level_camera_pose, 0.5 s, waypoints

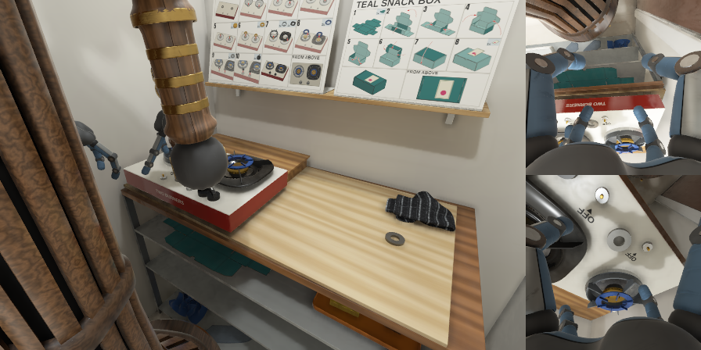R -292 378 861, -2 99 13, -83 -9 55, 156, tips 0 -90 180, 146 0 157, 0 85 179, -143 0 161. L -530 379 711, 9 99 11, -99 10 -10, 120, tips 0 70 179, 69 0 179, 0 -69 179, -69 0 179. Base. Camera 1362, -1 47 88, 100 1 0
R427594465498599513417491555156t500500500i500500500m500500500r500500500 L367595428509599511401510490120t500500500i500500500m500500500r500500500 B500500500

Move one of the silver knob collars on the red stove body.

R426595464498599511417492555120t500515500m500478500r497500497 L368595428509599511401510490120
